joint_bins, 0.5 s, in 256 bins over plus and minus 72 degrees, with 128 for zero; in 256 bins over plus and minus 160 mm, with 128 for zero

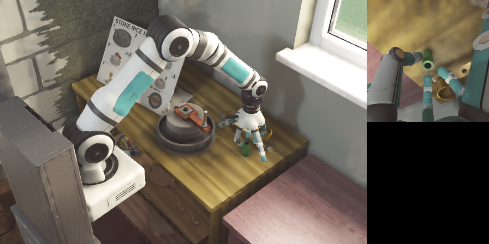R joints 14 41 95 0 44 -10, 614 -134 72, 0 0 -100, 100 -6 0, 40, tips 0 -28 147, 113 -37 129, 17 23 147, -17 23 147, -113 -37 129. Torso joints 682. Base. Camera -381 -832 1199, 53 54 -66, 72 -70 0

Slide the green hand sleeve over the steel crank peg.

128 131 128 128 125 128 30 128 135 127 127 128 129 124 123 127 132 123 127 128 128 128 128 128 128 128
